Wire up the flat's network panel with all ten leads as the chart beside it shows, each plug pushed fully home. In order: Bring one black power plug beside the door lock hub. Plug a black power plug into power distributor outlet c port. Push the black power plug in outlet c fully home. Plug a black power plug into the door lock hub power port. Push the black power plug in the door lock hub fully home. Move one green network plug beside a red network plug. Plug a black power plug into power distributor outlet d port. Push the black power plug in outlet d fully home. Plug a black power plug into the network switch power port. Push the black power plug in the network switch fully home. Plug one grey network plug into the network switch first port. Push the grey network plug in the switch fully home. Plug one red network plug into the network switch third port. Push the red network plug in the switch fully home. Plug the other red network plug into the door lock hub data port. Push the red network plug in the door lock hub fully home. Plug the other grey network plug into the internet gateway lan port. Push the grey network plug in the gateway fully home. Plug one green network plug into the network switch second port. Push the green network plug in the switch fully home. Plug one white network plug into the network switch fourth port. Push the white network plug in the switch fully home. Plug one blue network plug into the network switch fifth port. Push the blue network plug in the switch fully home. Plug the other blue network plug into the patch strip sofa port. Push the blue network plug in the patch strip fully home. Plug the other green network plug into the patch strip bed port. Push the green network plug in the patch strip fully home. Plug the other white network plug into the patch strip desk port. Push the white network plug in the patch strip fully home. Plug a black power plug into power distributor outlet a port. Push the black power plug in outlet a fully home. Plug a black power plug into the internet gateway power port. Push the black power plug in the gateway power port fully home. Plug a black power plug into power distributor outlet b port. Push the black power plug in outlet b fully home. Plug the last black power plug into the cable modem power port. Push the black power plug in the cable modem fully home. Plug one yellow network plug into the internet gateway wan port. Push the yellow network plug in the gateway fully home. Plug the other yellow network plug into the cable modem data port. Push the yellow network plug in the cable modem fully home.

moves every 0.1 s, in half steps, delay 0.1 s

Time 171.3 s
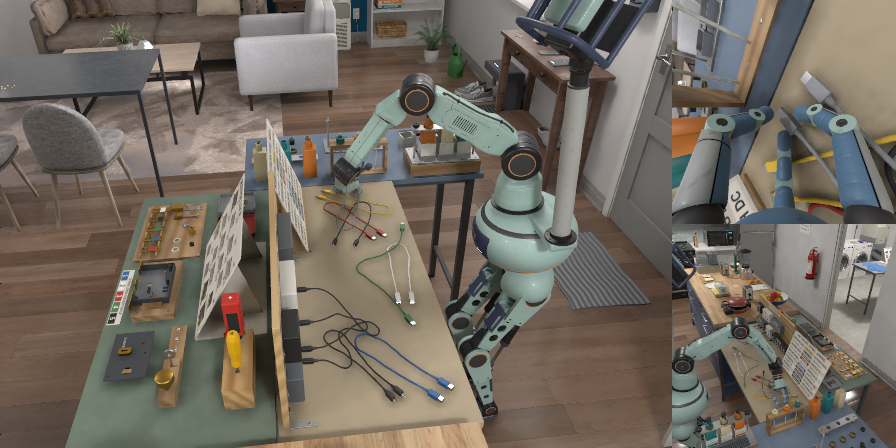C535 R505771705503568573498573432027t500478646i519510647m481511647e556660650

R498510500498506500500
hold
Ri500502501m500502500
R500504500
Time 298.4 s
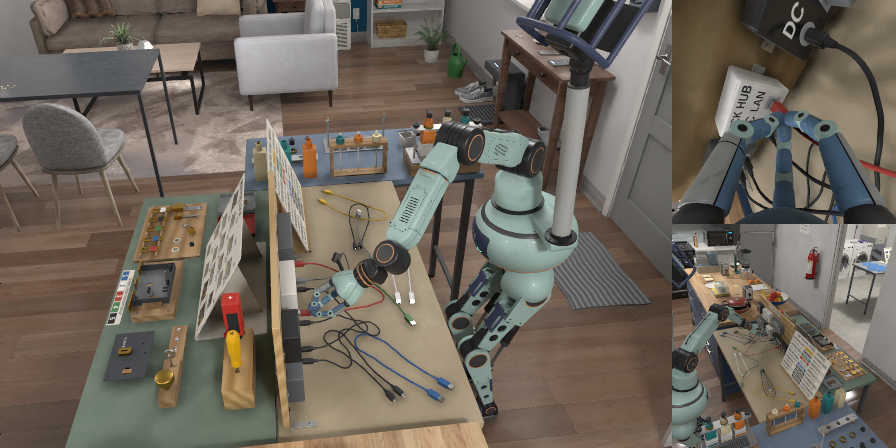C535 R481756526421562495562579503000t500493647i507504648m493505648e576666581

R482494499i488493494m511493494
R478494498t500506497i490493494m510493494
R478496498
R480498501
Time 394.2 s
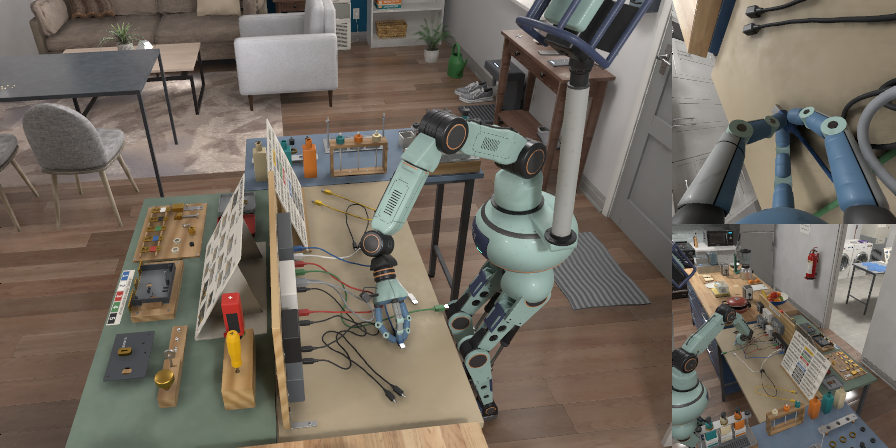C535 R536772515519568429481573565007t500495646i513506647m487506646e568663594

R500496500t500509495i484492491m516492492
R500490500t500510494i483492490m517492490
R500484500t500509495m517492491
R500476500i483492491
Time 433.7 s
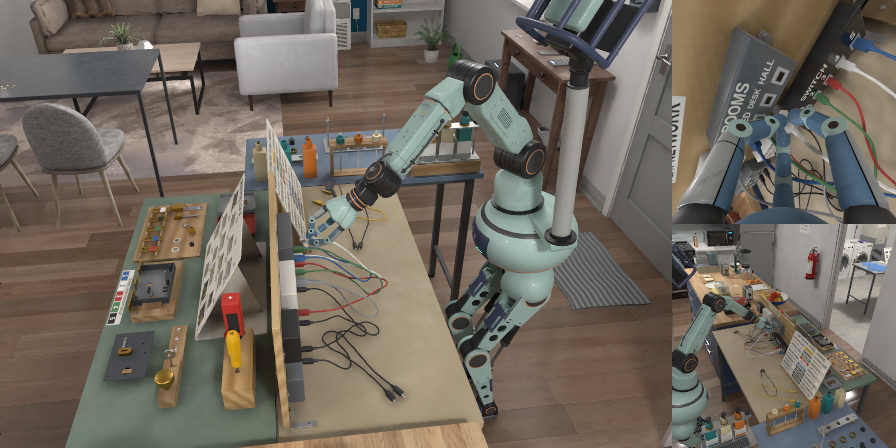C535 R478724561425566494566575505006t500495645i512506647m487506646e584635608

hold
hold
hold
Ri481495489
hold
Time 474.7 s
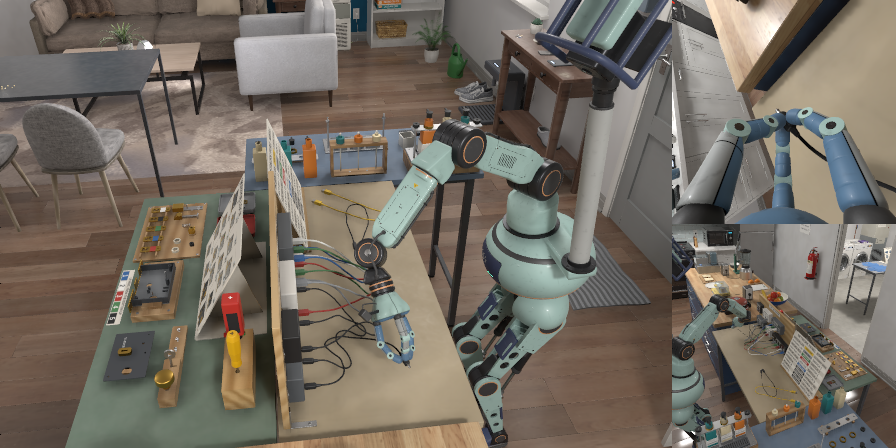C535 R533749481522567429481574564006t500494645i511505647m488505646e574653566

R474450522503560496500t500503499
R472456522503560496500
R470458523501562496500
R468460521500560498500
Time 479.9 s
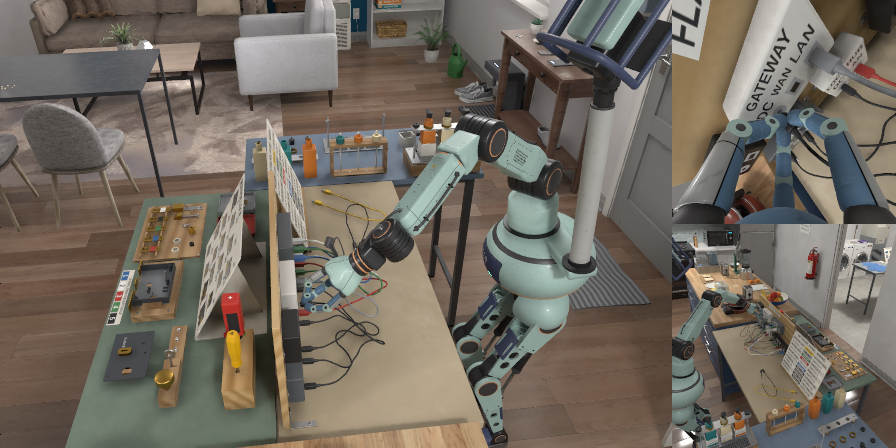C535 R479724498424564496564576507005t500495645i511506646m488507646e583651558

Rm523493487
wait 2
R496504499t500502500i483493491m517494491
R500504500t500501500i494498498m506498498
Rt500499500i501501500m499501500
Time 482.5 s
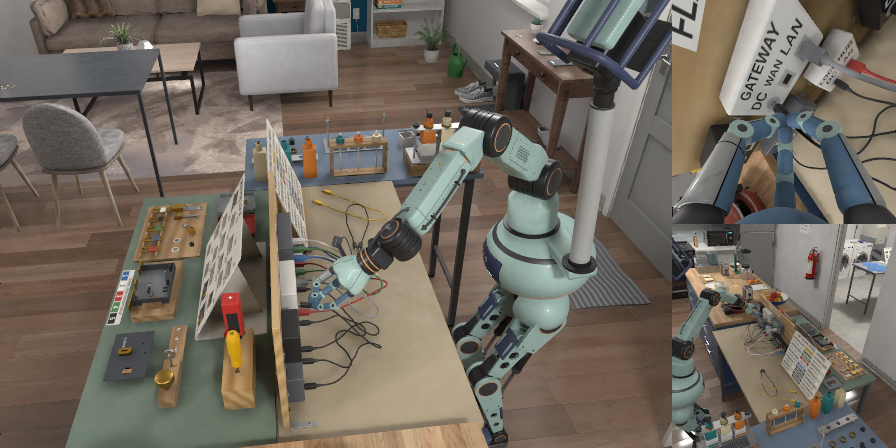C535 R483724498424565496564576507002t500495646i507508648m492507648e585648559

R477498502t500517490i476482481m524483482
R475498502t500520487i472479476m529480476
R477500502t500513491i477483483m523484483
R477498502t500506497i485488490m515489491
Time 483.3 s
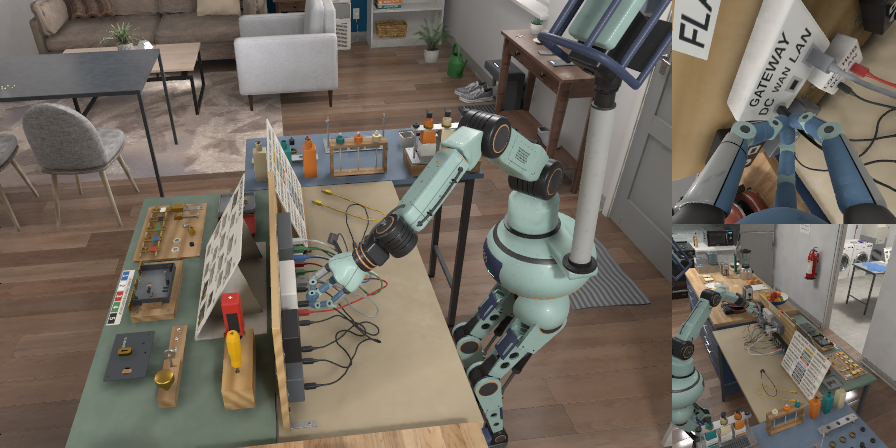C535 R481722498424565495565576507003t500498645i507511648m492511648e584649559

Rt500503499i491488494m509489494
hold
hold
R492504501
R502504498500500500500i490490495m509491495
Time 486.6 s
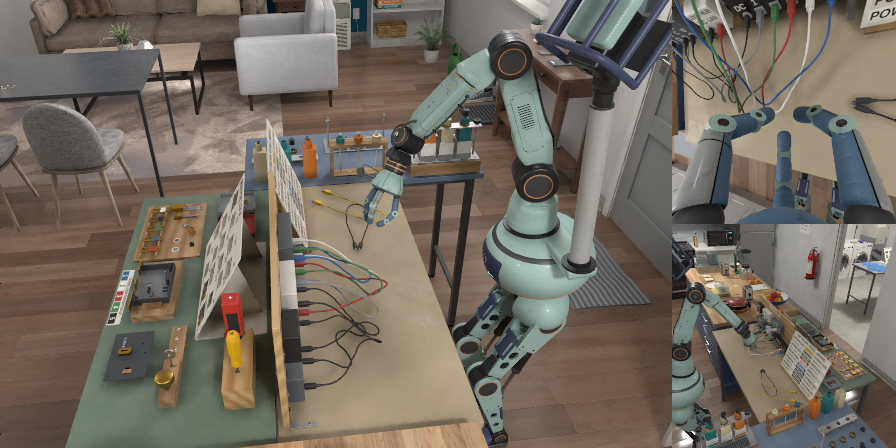C535 R522733594462583459533554578027t500479646i518511647m481511646e606618610

R487560609507476485500
R488562595504478487500
R488562579502480488500
R490558557502488490500
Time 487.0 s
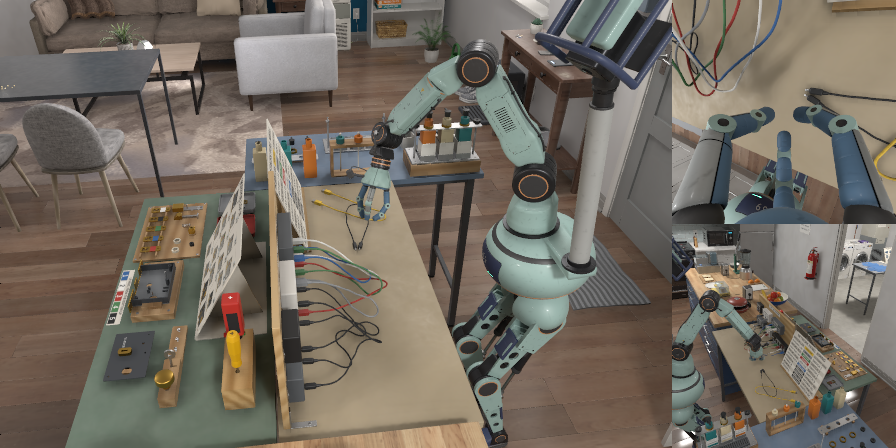C535 R521745618479587456522548585027t500479646i518511647m481511646e589628622

R492554535501494492500
R493544517499498494500
R495532503499500496500
R498518500
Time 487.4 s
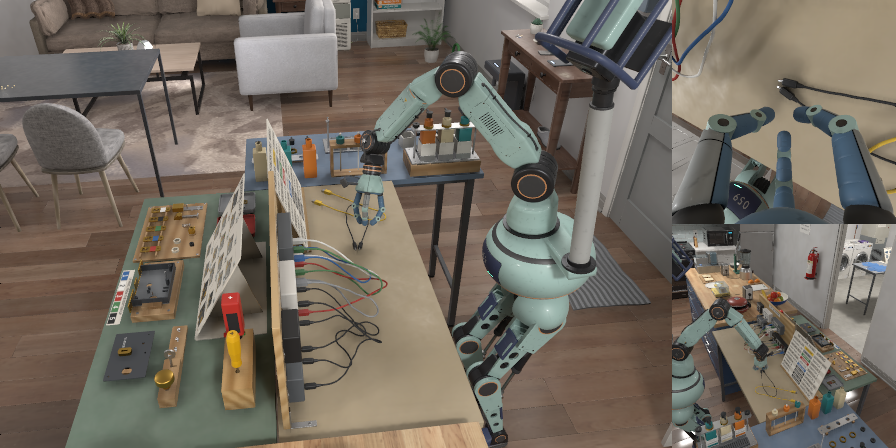C535 R519757627488588454520547586027t500479646i518511647m481511646e579638629

hold
R500500498
hold
hold
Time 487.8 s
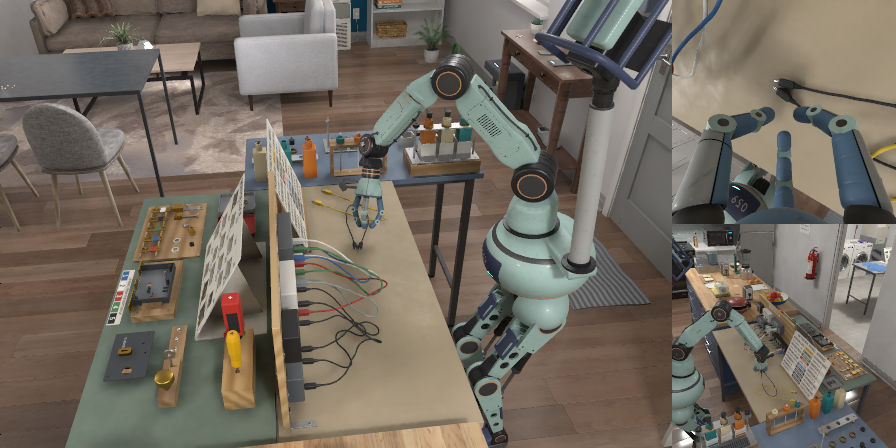C535 R519759627489588454520547586027t500479646i518511647m481511646e577639629

R497506493
R495514483
R494524477
R496530477
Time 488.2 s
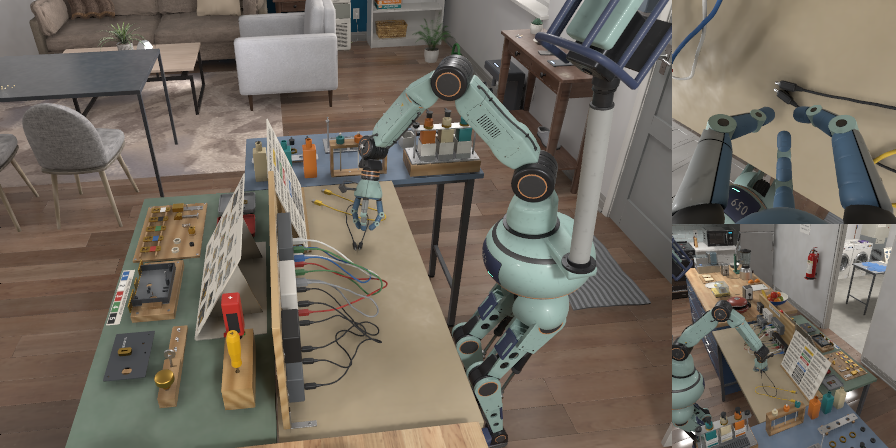C535 R518761625489588454520547586027t500479646i518511647m481511646e577640629

R495532481
R496528485
R497524491
R499518496
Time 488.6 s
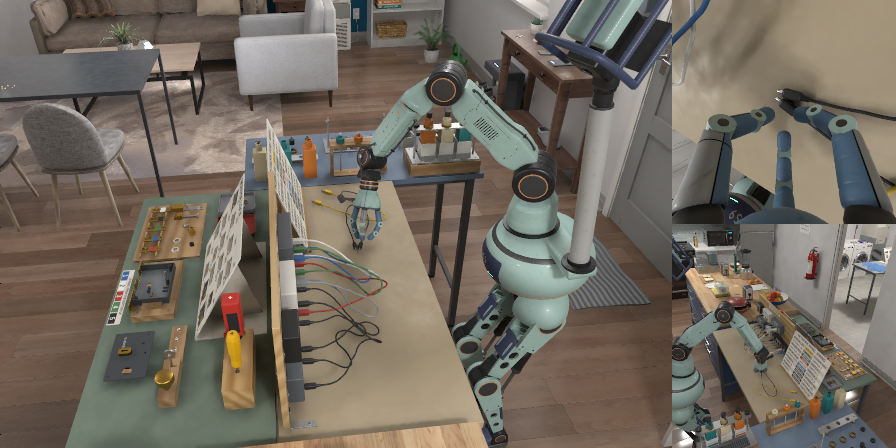C535 R517768620489588454520547586027t500479646i518511647m481511646e572644628

R500514498
R500510500
R500508498
R503506496
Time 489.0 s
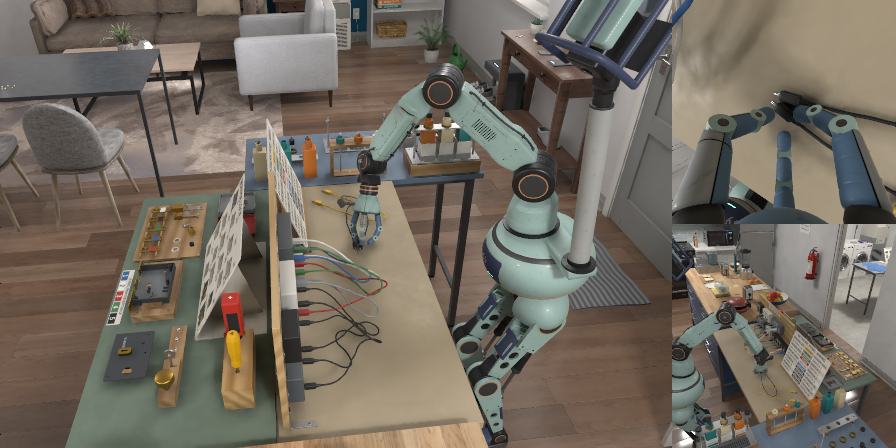C535 R517771620489588454520547586027t500479646i518511647m481511646e571645628

R507502493
R510500488
R511500484
R515500482500500498500
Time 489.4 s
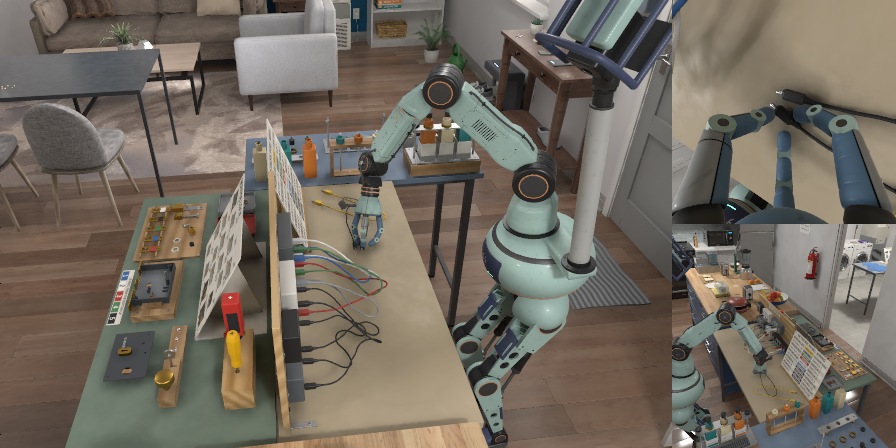C535 R518772618488588454520547586027t500479646i518511647m481511646e571645627

R517500487
R516500491
R513500494
R509500497
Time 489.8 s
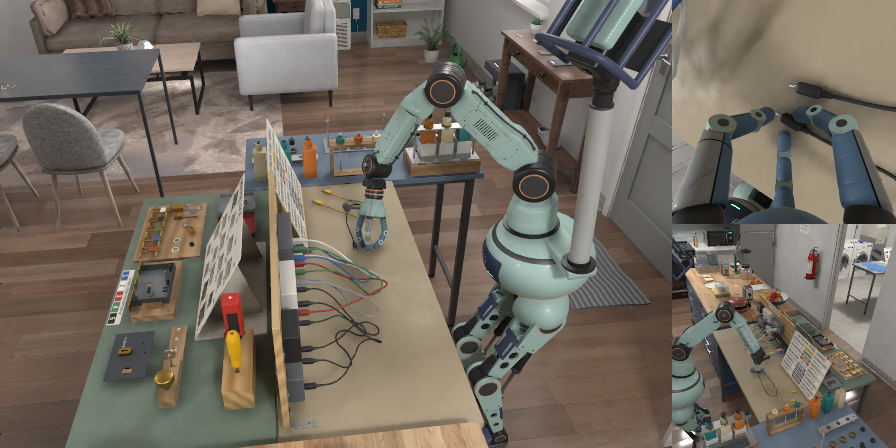C535 R522772615489588455521547586027t500479646i518511647m481511646e572643626

R506500501492498501500
R501500504481496505500
R498502510473496505500
R498504510468494507500
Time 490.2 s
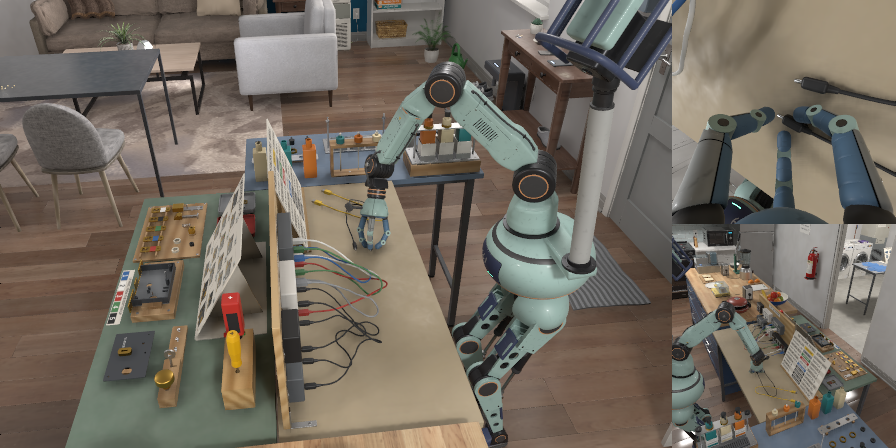C535 R523771615488585449519553583027t500479646i518511647m481511646e572644628

R496504510468492507500
R496504510473494505500
R499504506481496503500
R502502502491498503500i501501500m501501501
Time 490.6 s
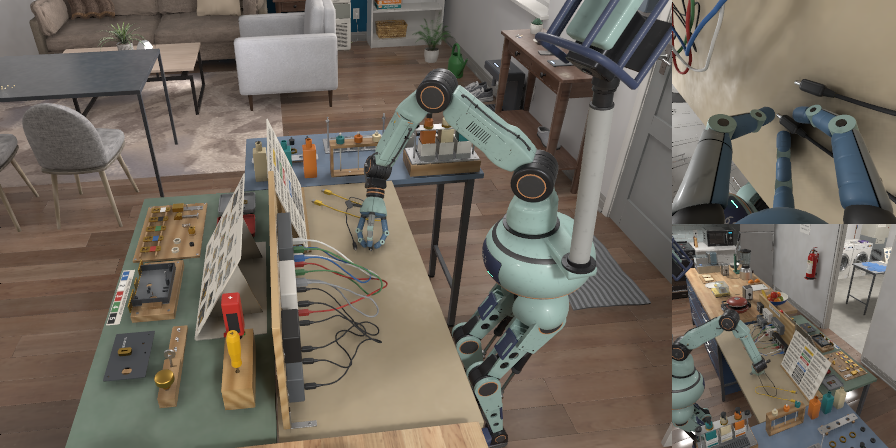C535 R522771617488571431512571570026t500479646i518510646m481510646e568652637

hold
hold
R500502500500490500500i501502501
R500504502500482500500
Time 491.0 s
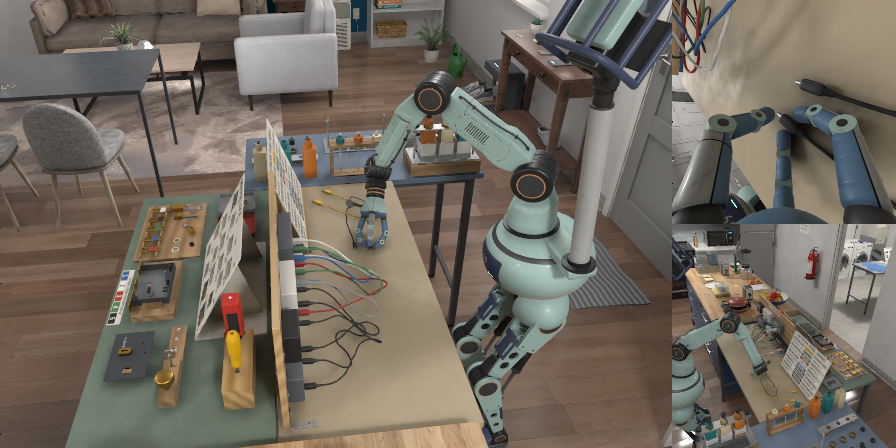C535 R523771617488568428511573567026t500479646i518510646m482510646e568654639

R500506502500482498500
R502508502500484498500m499503501
R502508502502490500500
Ri501505501m498505501
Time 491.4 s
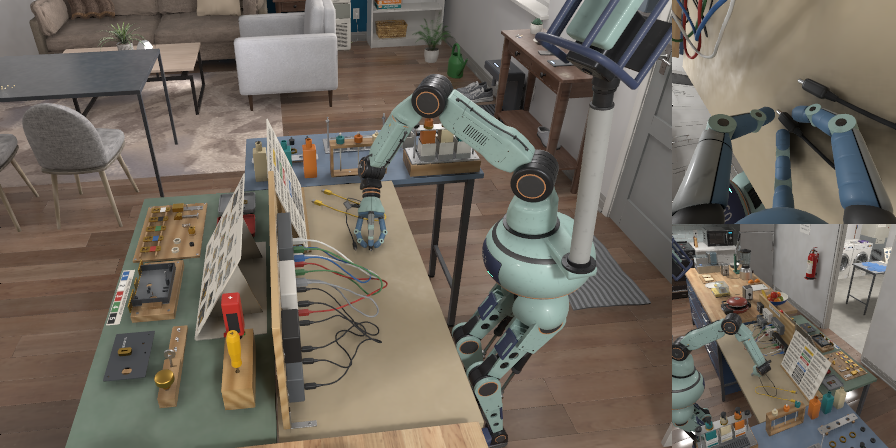C535 R523772617497568427503573568024t500479646i519508646m483508646e566657639

Rt500504500i496501501m504501501
hold
Rt500504501i495501501m504501501
Rt500504500i495501500m505500500
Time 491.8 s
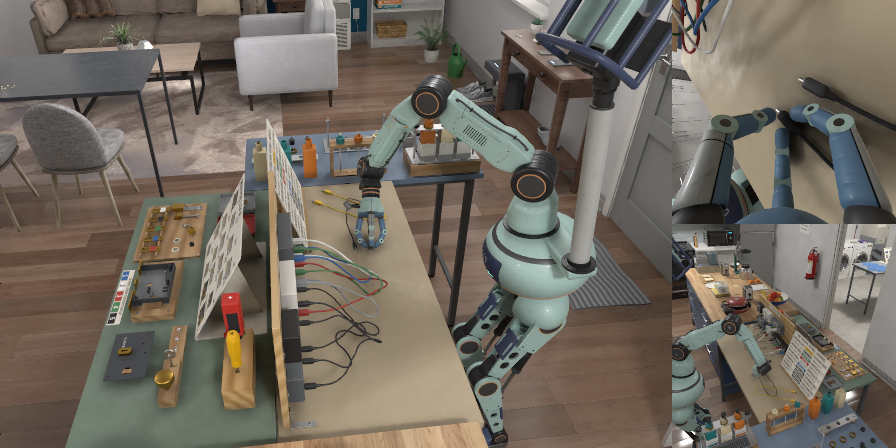C535 R523772618498568427501573568019t500482646i517506646m485506646e566657639

Rt500505500i495500500m505500500
Rt500506500i497502501m503501501
Rt500505500i500503500m500503500
Rt500505500i500503500
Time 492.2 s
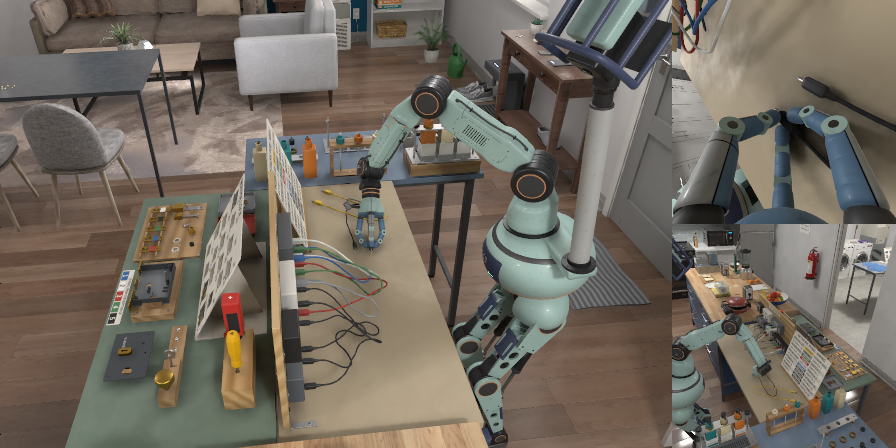C535 R523772618498569427501573568011t500487647i514505647m488504647e566657639

Rt500501499i496501499m504500499
Rt500504498i491498497m509497497
Rt500507496i486495494m514494494
Rt500509495i485494493m515494492
Ri486495493
hold
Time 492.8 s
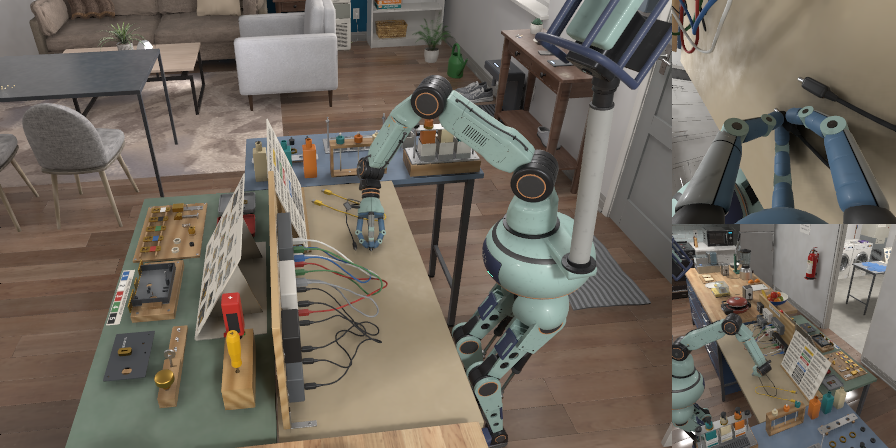C535 R523772618498568427501573568006t500492645i513504646m489504646e566657639

hold
R500498500t500506497m514496493
R500494498
R500490498i487496493m513496493
R500484500
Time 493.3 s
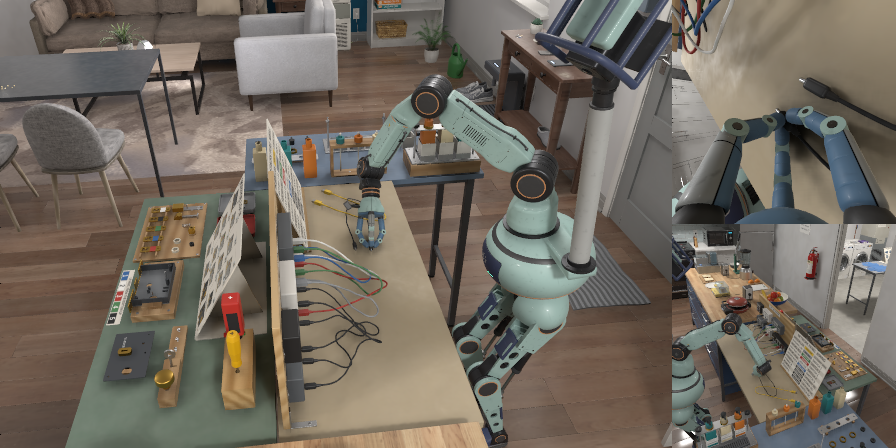C535 R523772617498569427501573569006t500493645i513504646m489504646e566657639

R500478500
R500472498t500504498i487497494
R508472491498498498500
R522476479m514497493
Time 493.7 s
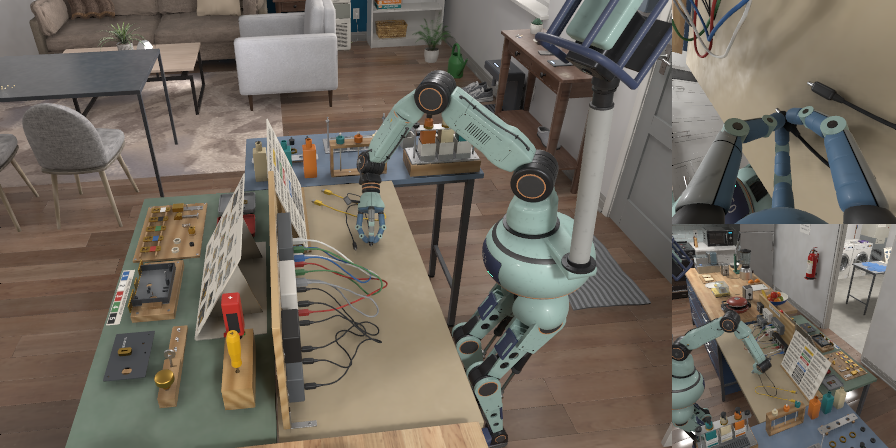C535 R524766617499568427501573568006t500493645i513505646m489504646e568652637

R540478458499504494500
R555478438500508488500
R567482416501512480500t500503498i486497493
R575488403504514478500t500503499
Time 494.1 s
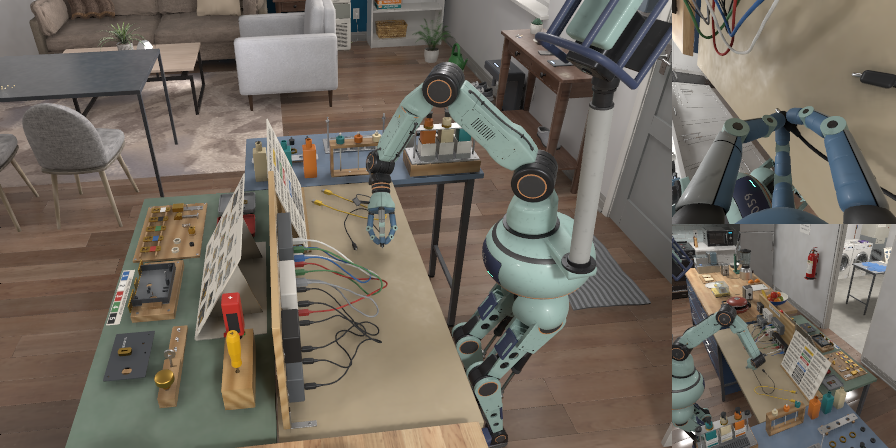C535 R533762606500568427509573568006t500493645i513505646m489504646e572646632

R575492395508514479500
R569494392511512482500
R562494385515508484500m514497493
R557494382516504489500
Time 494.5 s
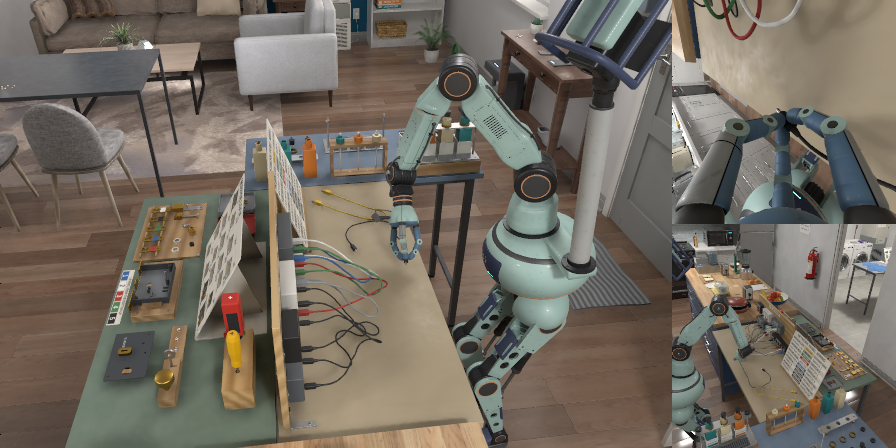C535 R551760579504574433528563572006t500493645i513505646m489504647e581633614

R549494379515502494500t500502499
R544492376516502499500
R536490374516502503500i485497493m515497493
R530490373513504506500
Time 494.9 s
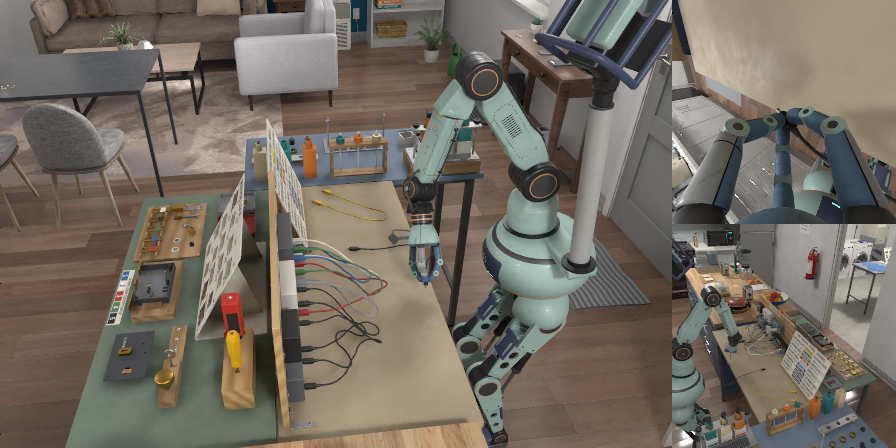C535 R560759556505582443530554579006t500493645i513505646m489504647e588628601

R522490370511506508500
R516488369509510510500
R507486367506514511500m515497492
R498484368506516513500i485497493
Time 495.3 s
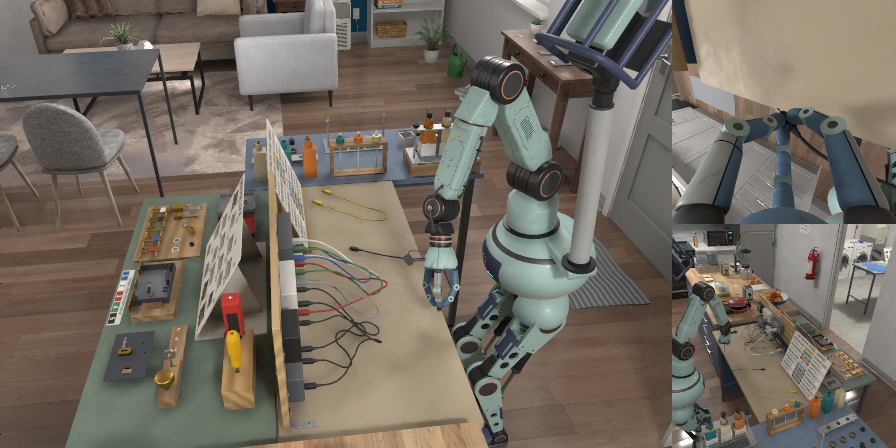C535 R564757528497587450532548582006t500493645i512505646m489505647e596626586

R486482368508512524500t500501499
R473478374510508534500
R452474380510514538500
R430472389508524538500t500501500
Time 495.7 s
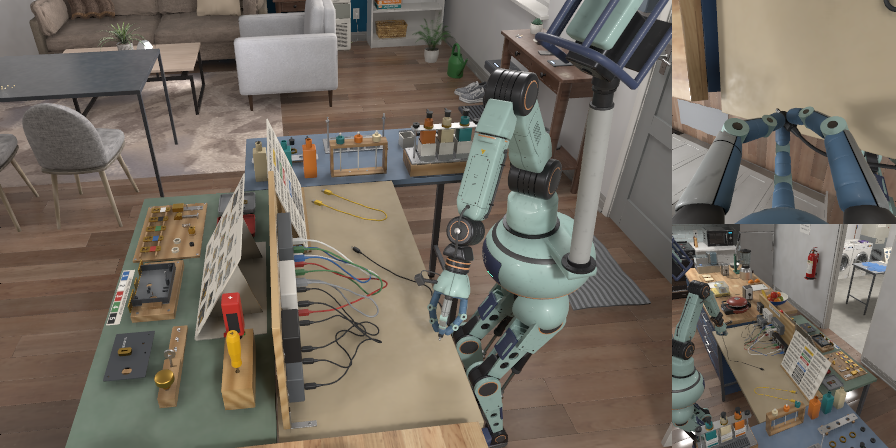C535 R560754501475587458530548582006t500493645i513505646m489505647e602628572

R406472407499538528500
R391476427491550519500m516497492
R382482445483558513500
R376490456480560511500
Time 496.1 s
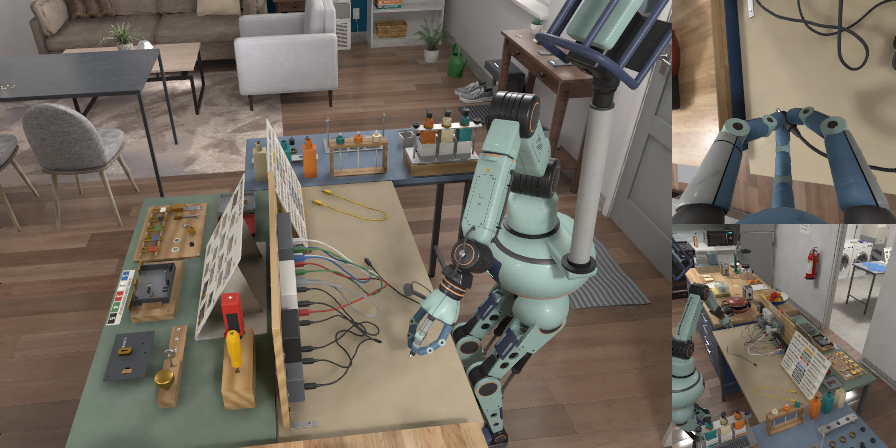C535 R536749482447580471549557566006t500493645i513505647m489505647e599639556

R370498468480560511500
R367506473480558509500i484497492
R374514480478554508500
R379520485478550510500
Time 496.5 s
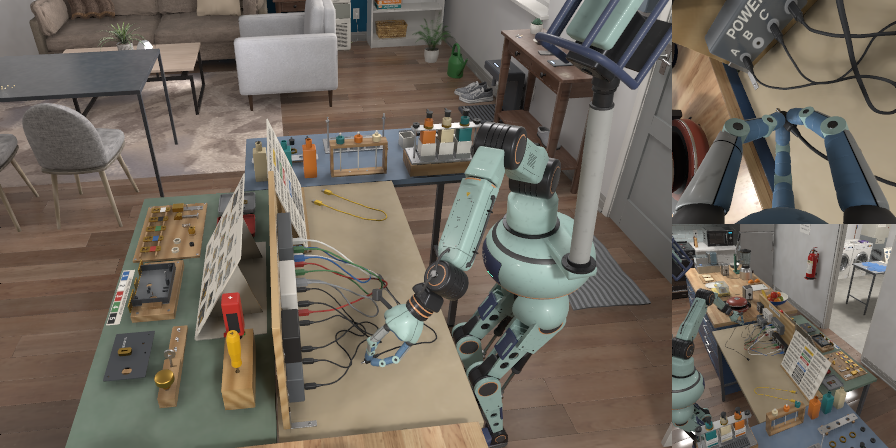C535 R512749476435574484566566536006t500493645i513505647m489505647e593651548

R398524491482538509500
R420524494485526507500
R440522496488516508500
R453520500495508507500
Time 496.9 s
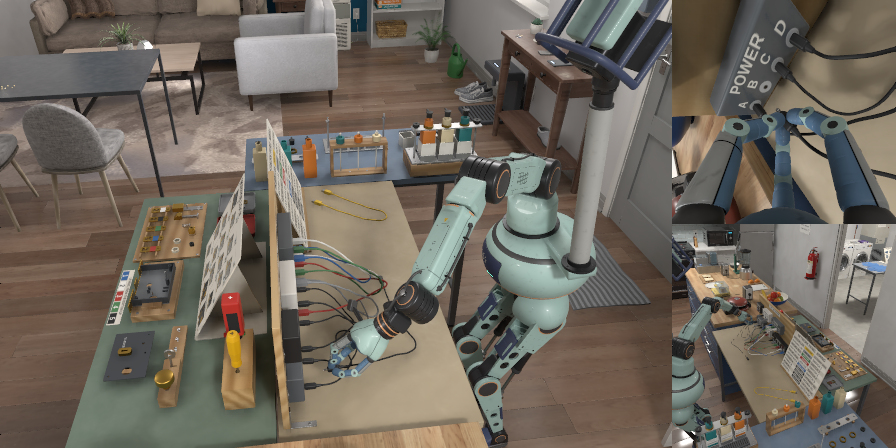C535 R493754474429570493569572510006t500493645i513505646m489505647e584670541

R465516500497504506500
R476512500497502504500
R486508500
Rt500506497i487495493m513495493
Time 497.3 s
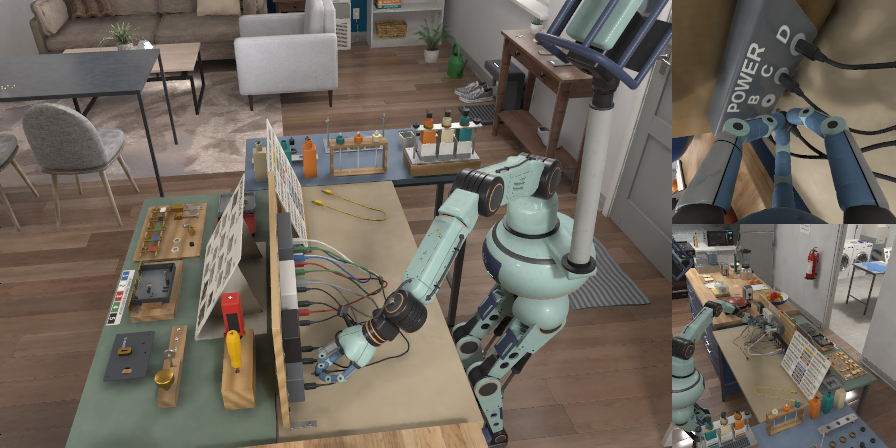C535 R487757474427568494567574506006t500493645i513505646m489505647e581678540

hold
Rt500505497
hold
R498500500500500502500i487495494
R494498499499498506500
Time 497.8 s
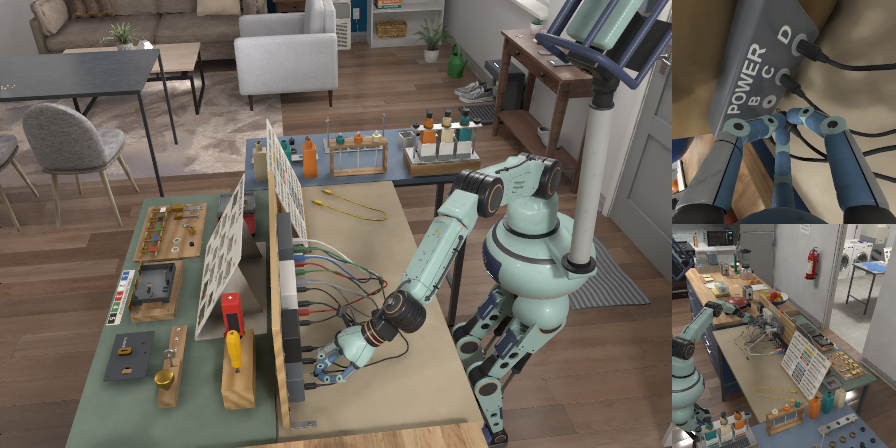C535 R486758474426567494567574506005t500494644i513505646m489504647e581678540

R492498499501498508500
R490498498501498506500
R488500498
R490500500
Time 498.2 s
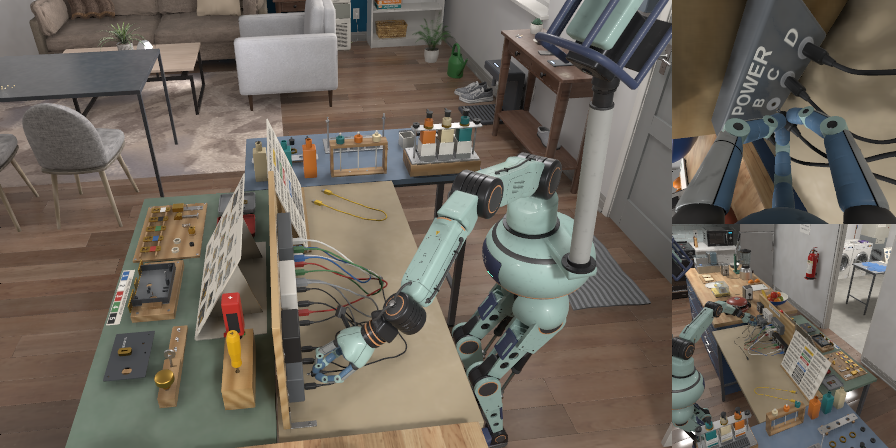C535 R485757474423564493564577507005t500494644i513505647m489504647e581679540

R492500501
R492498499
R492498499
hold
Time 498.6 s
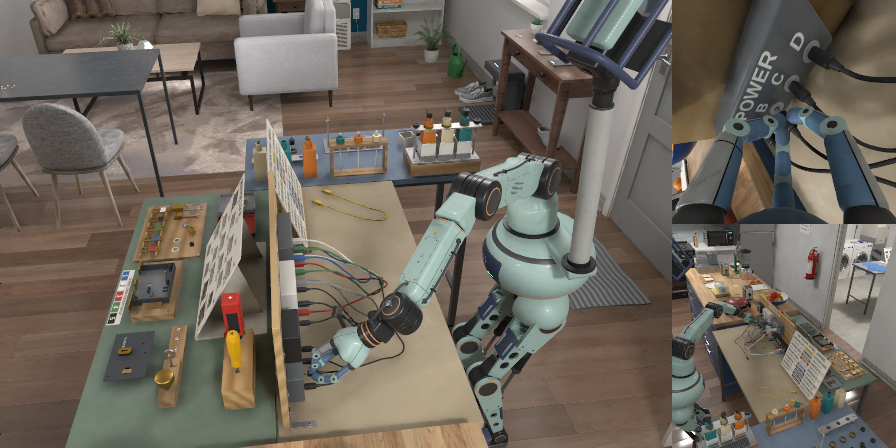C535 R483757474423564493563577507005t500494644i513505647m489504647e580681540

hold
hold
hold
hold
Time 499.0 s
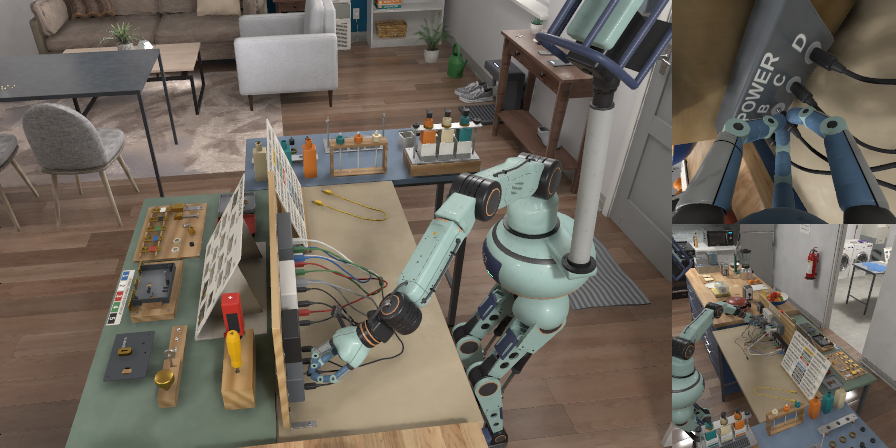C535 R482757474423564493563577507005t500494644i513505647m489505647e580681540

hold
R496502499t500505498i485494492m515493492
R494502499t500508496i481492489m518491489
R492502499m519491489
R492502499
R492504501t500507496i481491489m519491488
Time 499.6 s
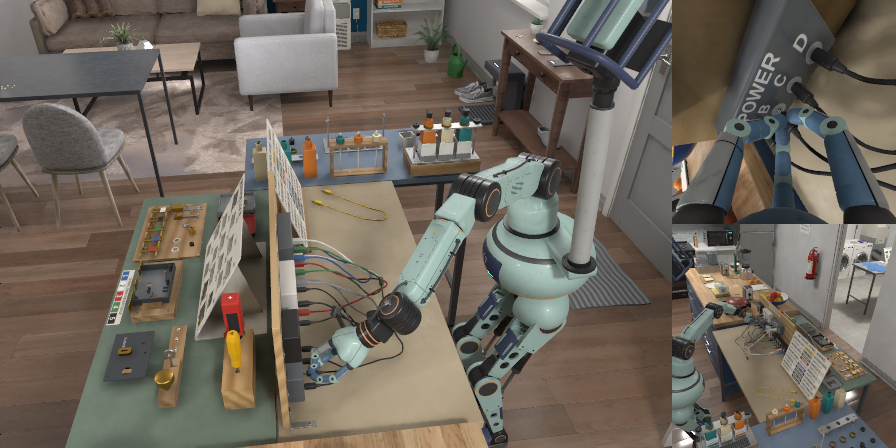C535 R482757474423564493563577507004t500496644i512505646m489505646e579682540

R490504500
hold
hold
hold
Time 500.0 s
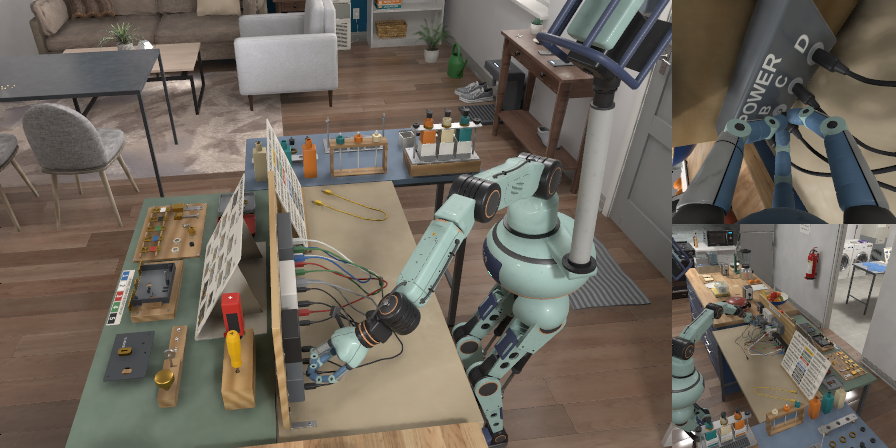C535 R481757474423564493563577507004t500496643i512505646m489505646e579682540

R492502499
hold
hold
R498504502t500505498i485493492m515493492
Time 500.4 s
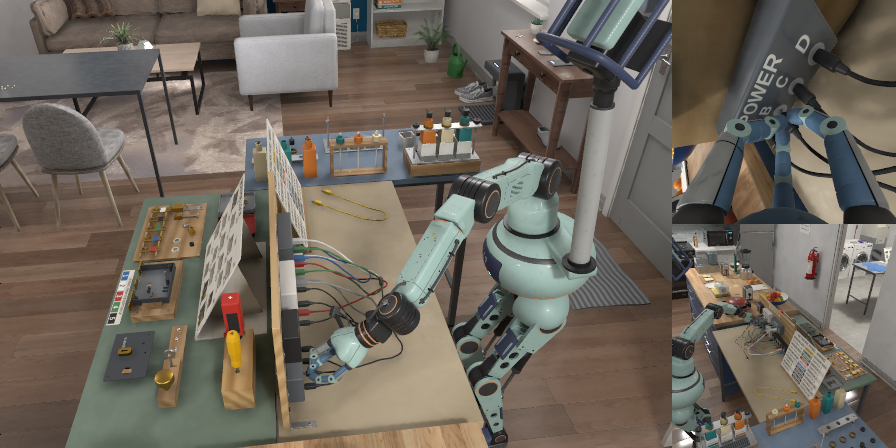C535 R481757474423564493564577507003t500496643i512505646m489505646e579682540

R500504500t500501499i495498498m505498498
R500504500t500499500i501501500m499501500
R504502501t500497500i503502500m497502500
R524498502t500496500
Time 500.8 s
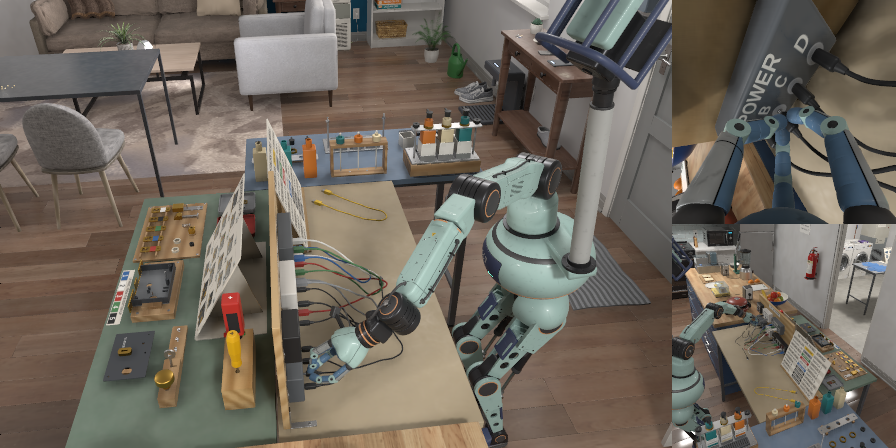C535 R481757474423564493563577507006t500495643i514505647m488505647e579682540

R544496503t500497500
R536494504i501501500
Rt500497501i499501500m499501500
Rt500495502m500501500
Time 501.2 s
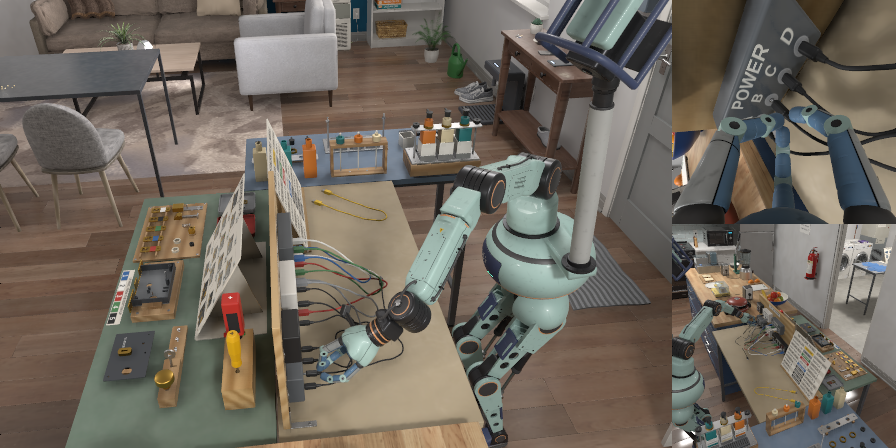C535 R488756474423563493563577507011t500492644i516507647m486506647e582675540

Rt500494502m500501500
Rt500495502i499501500m500501500
Rt500502502i495498500m505498500
R498500500t500503501i495498500
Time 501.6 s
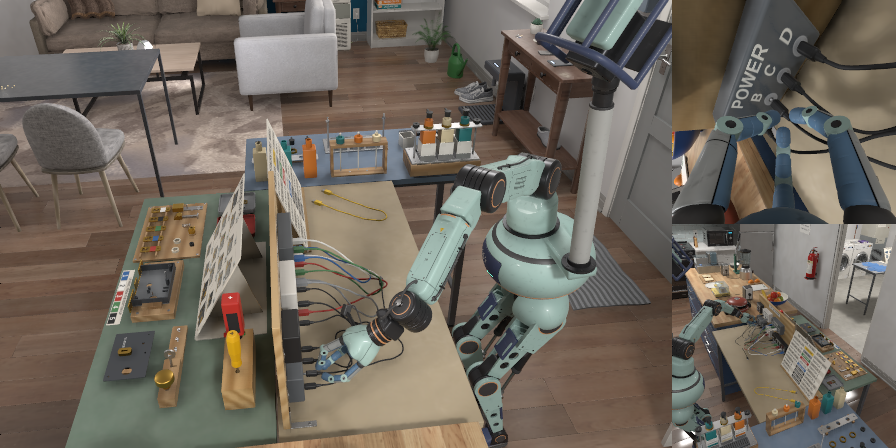C535 R488756474423564493563577507015t500486646i515508647m486507647e582675540

R494498499t500505500i495498500m505498500
R494500499t500506500i495497500m505498500
R496504499t500505500i495497500m505497500
R496506499t500505500i495497500m505497500
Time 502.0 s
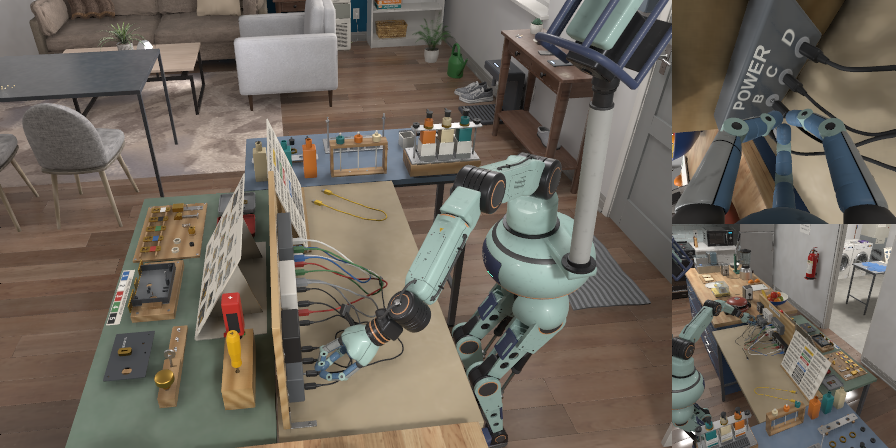C535 R487756474423564493563577507004t500491647i509505647m491505647e582676540

R494504499t500505497i494497496m506496496
R492500501t500505497i494497496m506496496
R490498500
R488496500i494496497m506496497
